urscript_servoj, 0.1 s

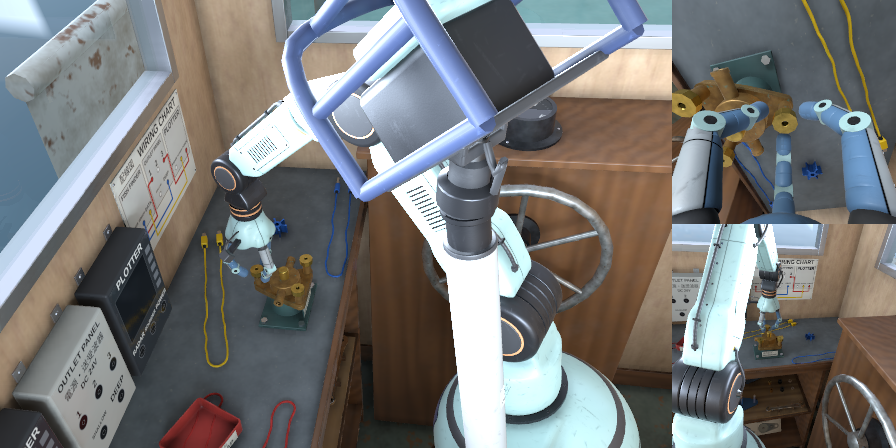R joints -1 24 100 1 47 19, 482 13 105, 0 1 -100, 95 -30 -1, 37, tips 0 -27 146, 23 14 146, -23 13 147. Torso joints 251. Base. Camera -201 651 1010, 45 -60 -66, -83 -56 -5
servoj([-0.0207, 0.4256, 1.7482, 0.0095, 0.8136, 0.3232])
rq_move(188)
set_thumb([0.000, -0.027, 0.146])
set_index([0.023, 0.014, 0.146])
set_middle([-0.023, 0.013, 0.147])
set_torso([0.251])
set_base([0.000, 0.000, 0.0000])

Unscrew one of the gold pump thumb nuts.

servoj([-0.0205, 0.4224, 1.7537, 0.0102, 0.8060, 0.8110])
set_index([0.023, 0.014, 0.147])
set_middle([-0.024, 0.013, 0.147])
